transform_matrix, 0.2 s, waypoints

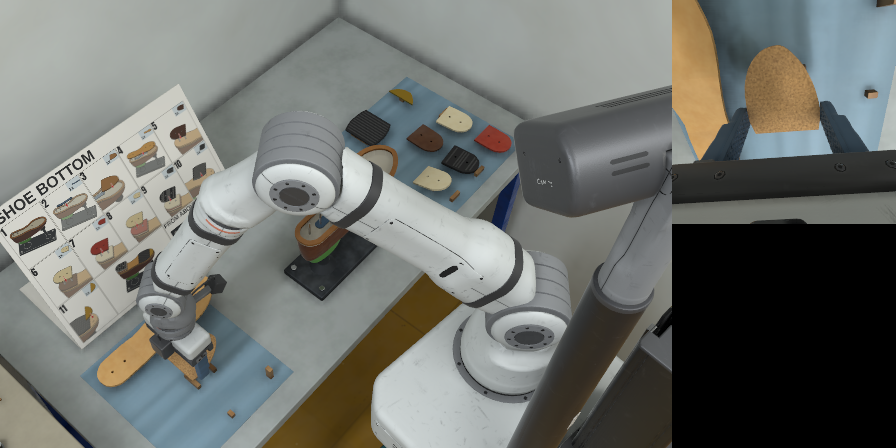R 443 354 65, 0 0 -100, -99 -13 0, 69. Base. Camera -173 576 1272, 44 -40 -80, -67 -74 1
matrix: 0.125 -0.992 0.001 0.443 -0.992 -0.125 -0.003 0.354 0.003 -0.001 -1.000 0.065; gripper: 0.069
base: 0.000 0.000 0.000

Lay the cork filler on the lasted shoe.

matrix: 0.136 -0.991 -0.007 0.445 -0.991 -0.136 -0.001 0.336 0.000 0.007 -1.000 0.118; gripper: 0.063
base: -0.001 0.000 0.000
